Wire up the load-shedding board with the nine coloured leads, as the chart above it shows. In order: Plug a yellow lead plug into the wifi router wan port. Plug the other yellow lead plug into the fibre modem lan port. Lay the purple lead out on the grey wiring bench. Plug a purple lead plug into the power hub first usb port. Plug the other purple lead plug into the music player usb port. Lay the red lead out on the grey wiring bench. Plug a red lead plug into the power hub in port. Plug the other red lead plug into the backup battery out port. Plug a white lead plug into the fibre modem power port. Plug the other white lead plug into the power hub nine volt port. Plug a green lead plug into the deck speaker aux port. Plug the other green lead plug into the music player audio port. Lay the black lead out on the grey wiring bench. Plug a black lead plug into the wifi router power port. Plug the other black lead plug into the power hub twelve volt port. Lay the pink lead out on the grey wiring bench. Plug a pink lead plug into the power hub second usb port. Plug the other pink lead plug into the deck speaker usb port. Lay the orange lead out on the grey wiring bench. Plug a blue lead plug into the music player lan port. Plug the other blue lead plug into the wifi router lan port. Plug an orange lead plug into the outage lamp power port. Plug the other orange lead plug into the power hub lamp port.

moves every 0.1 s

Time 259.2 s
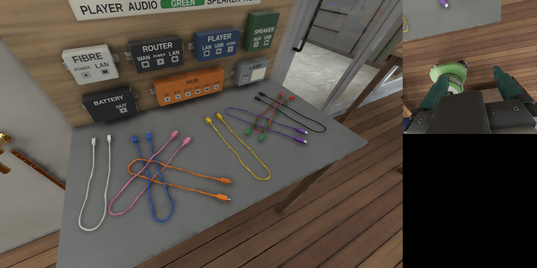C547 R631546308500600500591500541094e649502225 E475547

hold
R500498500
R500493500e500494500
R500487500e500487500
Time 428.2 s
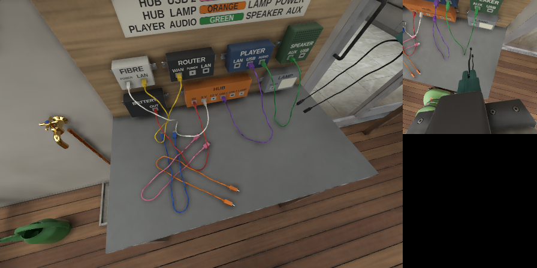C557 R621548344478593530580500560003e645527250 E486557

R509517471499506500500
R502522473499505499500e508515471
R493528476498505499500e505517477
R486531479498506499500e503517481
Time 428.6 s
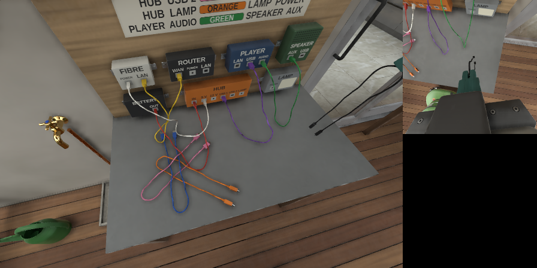C557 R620558333481593530585500553003e648534238 E486557

R477534483498506499500e500520488
R470536486497506499500
R463538489496506499500
R459538489496505498500
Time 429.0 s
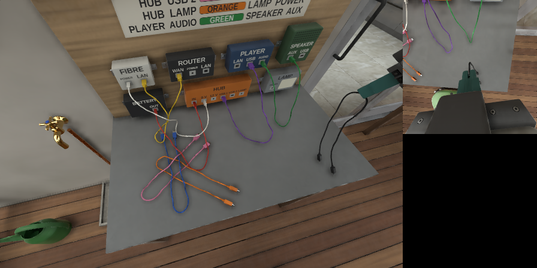C557 R607574328486595528589500545003e647543235 E486557

R455538489496505498500
R453538488496506498500e492519514
R453539488496506498500e490519517
R454540488496506498500
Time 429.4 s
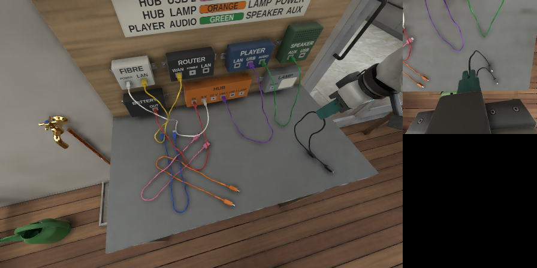C557 R587590323491597523593500537003e643551241 E486557

R457542489496505499500
R459545489496505499500
R464548491496505499500
R468550492496504498500e481527513
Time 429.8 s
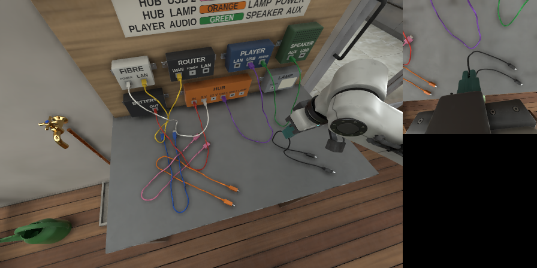C557 R571609319494598518595500530003e636564249 E486557

R473551493496504499500e481525510
R476549493497503499500
R480545494497503499500
R483541495497503499500
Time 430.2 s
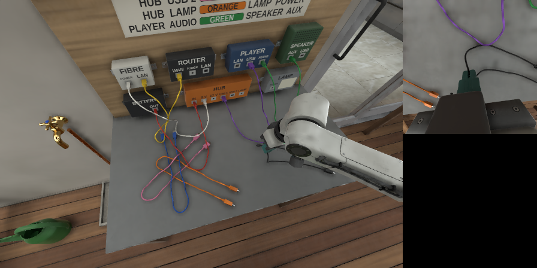C557 R562628317496599513596500526003e628574252 E486557

R487536497
R490531497499501499500
R494526498
R496522499499500500500
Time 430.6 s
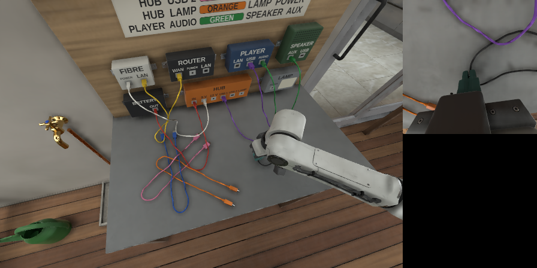C557 R558643316498599511597500524003e623581252 E486557

R498516499
R499511499499500500515
R499505500
hold
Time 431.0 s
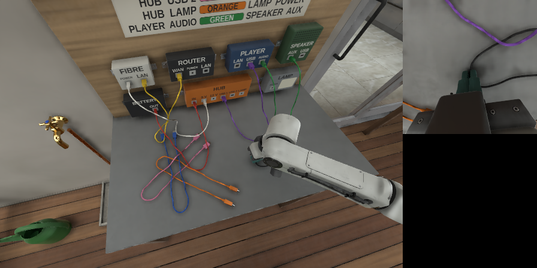C557 R557647315498599510597500524009e621583252 E486557

hold
hold
hold
R500499500500500500522
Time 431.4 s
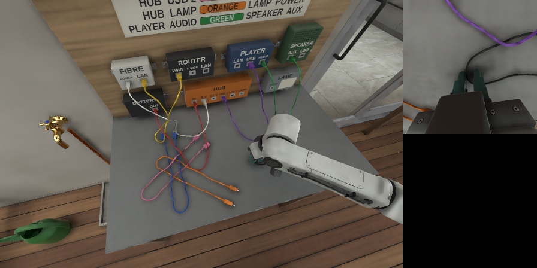C557 R557647315497599510597500524022e621583252 E486557

R500494500e503495502
R500488500500500500518
R500483500
R500479500
